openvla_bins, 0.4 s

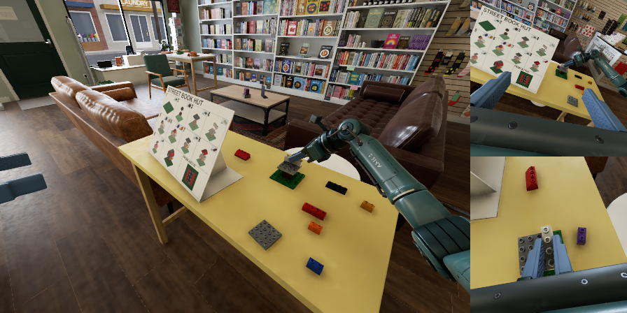R 211 4 680, -53 34 78, 66 -42 63, 14. L -298 20 270, 62 -27 74, 79 23 -58, 110. Base. Camera 453, 0 -84 -55

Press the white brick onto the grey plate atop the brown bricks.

128 134 132 125 128 128 0 128 128 128 128 128 128 255 128 128 128
